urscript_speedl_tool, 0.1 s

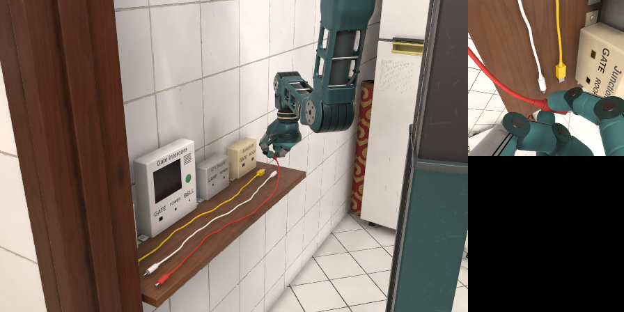R 118 509 1306, -19 83 52, -27 -55 79, 19, tips 0 30 106, 10 6 149, -11 7 149. Base. Camera 611, 0 36 93, 100 1 0

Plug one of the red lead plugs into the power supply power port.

speedl(in_tool([0.047, -0.003, -0.022, 0.02, 0.34, -0.61]), a=5)
rq_move(228)
set_thumb([0.000, 0.000, 0.000])
set_index([0.000, 0.000, 0.000])
set_middle([0.000, 0.000, 0.000])
set_base([0.000, 0.000, 0.00])
